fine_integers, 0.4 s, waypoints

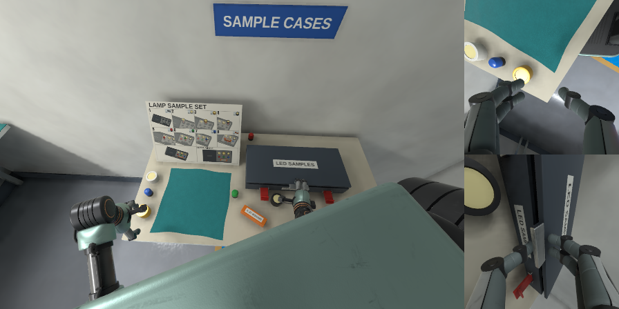R 305 -391 84, 65 -49 -59, 55 -23 80, 20, tips 0 -19 146, 12 18 146, -12 18 147. L 381 248 126, 15 0 -99, -99 0 -15, 53, tips 0 36 146, 12 -35 146, -12 -35 146. Base. Head -20 57. Camera 116 -24 808, 51 -19 -84, -34 -94 0
30460,-39086,8386,19189,11391,4289,2032,0,-1942,14558,1151,1804,14629,-1152,1796,14684,38068,24757,12602,-21411,21394,-1631,5336,0,3558,14564,1151,-3488,14646,-1152,-3489,14646,0,0,0,-3498,9985

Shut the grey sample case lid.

30298,-39018,6808,19073,11289,4396,2007,0,-1935,14562,1152,1806,14623,-1151,1842,14760,38049,24745,12607,-21406,21390,-1637,5397,0,3589,14568,1152,-3525,14650,-1152,-3526,14650,0,1,0,-3496,9985
